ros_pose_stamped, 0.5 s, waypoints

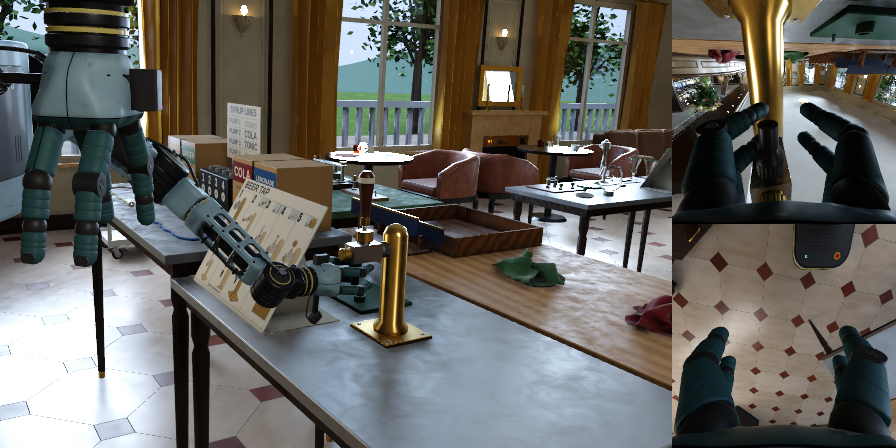R 372 -302 419, 0 0 -100, 0 100 0, 112, tips 19 -66 131, 19 66 131, -19 66 131, -19 -66 131. L 581 536 139, 73 68 -7, -68 73 0, 32, tips 19 24 131, 19 -24 131, -19 -24 131, -19 24 131. Base. Camera 582 -811 544, -4 98 -22, 100 5 4
right_pose: {position: {x: 0.3717, y: -0.3015, z: 0.4195}, orientation: {x: 0.000, y: -1.000, z: 0.000, w: 0.001}}
right_gripper: {position: 0.1117}
right_thumb: {thumb_x: 0.0186, thumb_y: -0.0659, thumb_z: 0.1312}
right_index: {index_x: 0.0186, index_y: 0.0657, index_z: 0.1312}
right_middle: {middle_x: -0.0186, middle_y: 0.0657, middle_z: 0.1312}
right_ring: {ring_x: -0.0186, ring_y: -0.0657, ring_z: 0.1312}
left_pose: {position: {x: 0.5810, y: 0.5364, z: 0.1388}, orientation: {x: -0.265, y: 0.680, z: 0.251, w: 0.636}}
left_gripper: {position: 0.0318}
left_thumb: {thumb_x: 0.0188, thumb_y: 0.0241, thumb_z: 0.1309}
left_index: {index_x: 0.0186, index_y: -0.0239, index_z: 0.1307}
left_middle: {middle_x: -0.0186, middle_y: -0.0237, middle_z: 0.1309}
left_ring: {ring_x: -0.0186, ring_y: 0.0240, ring_z: 0.1309}
base: {forward: 0.0000, left: 0.0000, turn_left: 0.000}

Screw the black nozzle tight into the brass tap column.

right_pose: {position: {x: 0.3721, y: -0.3003, z: 0.4196}, orientation: {x: 0.000, y: -1.000, z: 0.000, w: 0.001}}
left_pose: {position: {x: 0.5753, y: 0.5033, z: 0.1388}, orientation: {x: -0.196, y: 0.704, z: 0.183, w: 0.657}}
left_gripper: {position: 0.0317}
left_thumb: {thumb_x: 0.0188, thumb_y: 0.0235, thumb_z: 0.1316}
left_index: {index_x: 0.0186, index_y: -0.0240, index_z: 0.1308}
left_middle: {middle_x: -0.0186, middle_y: -0.0239, middle_z: 0.1312}
left_ring: {ring_x: -0.0186, ring_y: 0.0243, ring_z: 0.1310}
base: {forward: -0.0002, left: 0.0003, turn_left: 0.001}
